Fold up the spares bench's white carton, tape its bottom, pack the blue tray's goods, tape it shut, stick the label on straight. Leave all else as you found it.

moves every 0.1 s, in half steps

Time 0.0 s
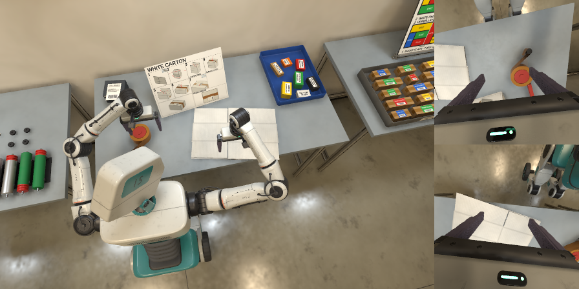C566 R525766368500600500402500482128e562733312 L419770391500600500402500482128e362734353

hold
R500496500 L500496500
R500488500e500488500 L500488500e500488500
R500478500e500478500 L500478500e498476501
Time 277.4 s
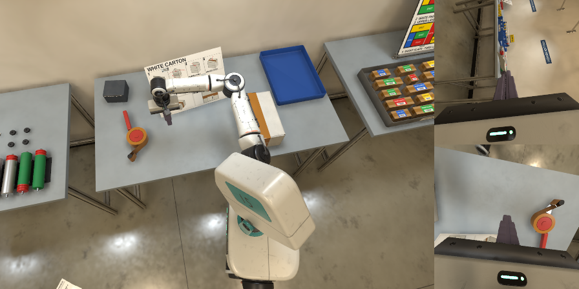C566 R451768404501600496402500479000e521706411 L369777219423509563493400506000e493751160

L501500502 B471502429
B470502425
B469502423
B468502421
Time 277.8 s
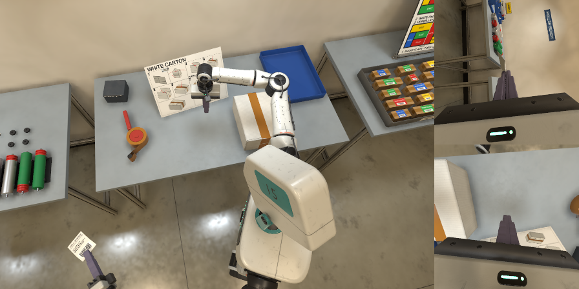C566 R497769422500600496400500502000e566706412 L374777261440509579495400507000e481751174

B467502421
B468503422
B469503424
B470502427
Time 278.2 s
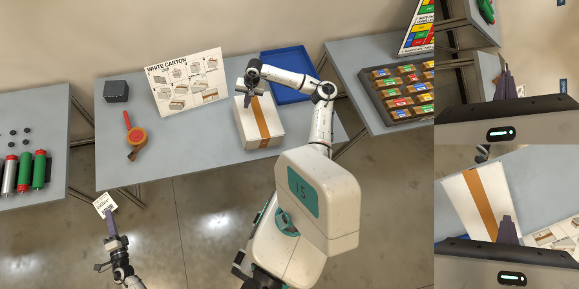C566 R542769427499600496403500523000e612706402 L387777297458509590496400508000e472751191

B472501431
B474501436
B477502443
B480501450
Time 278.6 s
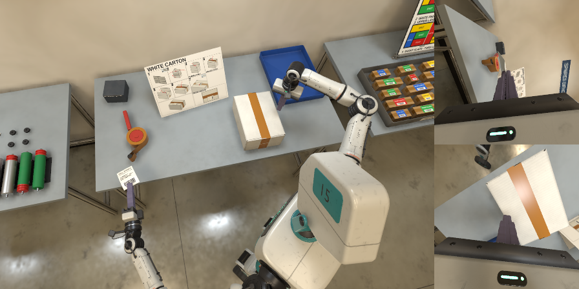C566 R587769424498600497410500544000e647706386 L408777330478509597498400509000e468751206

L497502497 B483501458
R498500501 B486500466
B490500475
L498500499 B494500485
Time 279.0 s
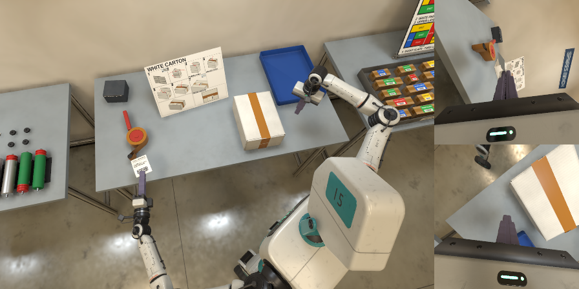C566 R607768419498600497415500552000e665706374 L419777342487509599499400509000e467751215

R496500501 L497500497
hold
hold
hold
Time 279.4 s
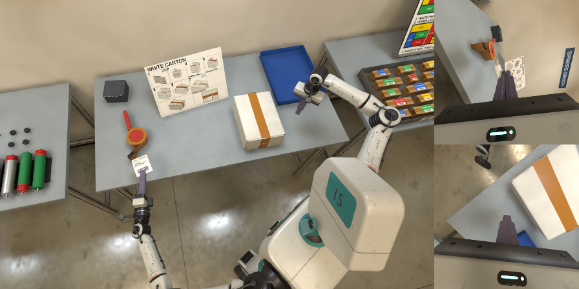C566 R607768419498600497415500552000e666706373 L419777342488509599499400509000e467751215

hold
hold
hold
R490498503501510502500 L531496516500502500500
R479496508501520504500 L563490535502504499500
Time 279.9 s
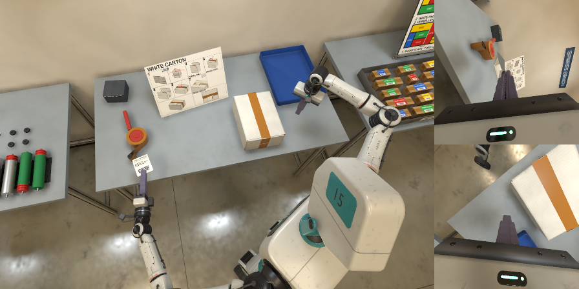C566 R606768419497600497417499555000e665706373 L422777344488509599499400509000e468751215

R473494509501522504500 L578488545502506499500
R472494510501524504500 L581488547500506500500
R470494510502526506500 L583488548501506502500
R468494511502526506500 L586488550502506501500
